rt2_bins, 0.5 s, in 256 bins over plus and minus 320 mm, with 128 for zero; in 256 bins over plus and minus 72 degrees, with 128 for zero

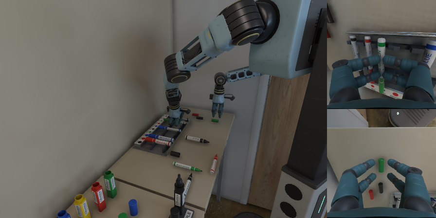R 460 -105 57, -1 0 -100, -57 82 1, 25, tips 18 -21 131, 19 21 131, -19 21 131, -19 -20 131. L 553 131 24, 21 -27 -94, -52 78 -34, 2, tips 19 9 107, 19 -9 107, -19 -9 108, -19 9 108. Base. Camera -323 719 576, 80 -45 -40, -51 -86 -4

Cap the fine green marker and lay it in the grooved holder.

0 128 128 128 128 128 128 197 128 128 128 128 128 128 128 128 128 128 128 128 128 128 125 128 128 128 213 128 137 133 128 116 136 128 116 137 128 140 137 128 128 128
